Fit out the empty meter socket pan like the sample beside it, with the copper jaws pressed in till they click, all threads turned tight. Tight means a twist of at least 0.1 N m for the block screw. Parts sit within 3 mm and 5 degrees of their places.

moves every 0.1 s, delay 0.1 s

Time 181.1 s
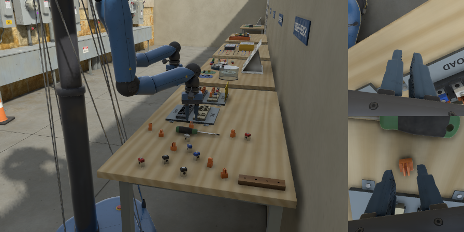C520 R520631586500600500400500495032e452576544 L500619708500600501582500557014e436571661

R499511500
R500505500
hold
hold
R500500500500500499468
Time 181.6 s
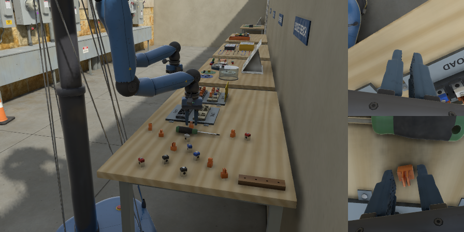C520 R520636586500600500400500498032e452576544 L500619708500600501582500557014e436571661

hold
R499499500500500500500
hold
R500500500
hold
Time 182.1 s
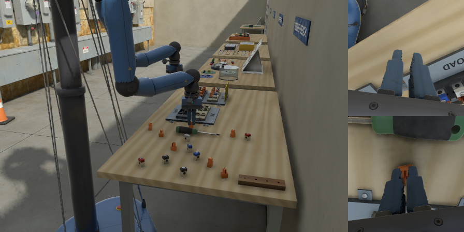C520 R520636586500600500400500498010e451576544 L500619708500600501582500557014e436571661

hold
hold
R500488500
R500475502500499500500
R500472513500493500500 L500499500
R501474527500485500500
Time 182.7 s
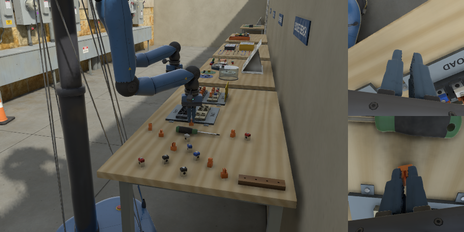C520 R520632586501600500400501498009e451576544 L500619708500600501582500557014e436571661

R502481540500477500500
R503489548500472500500
R503494551500470501500
R502496551500469500500
R502498550501469500500
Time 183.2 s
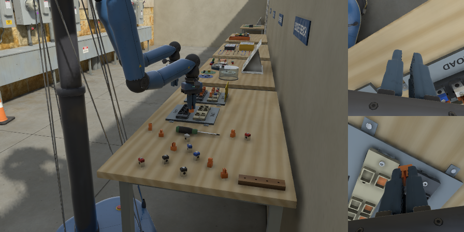C520 R521622608500600500411500455009e462574555 L500619708500600501582500557014e436571661

R502499550501470500500
R502500551501470500500
R502501551500470500500
R502502549500472500500
R502503544501475500500
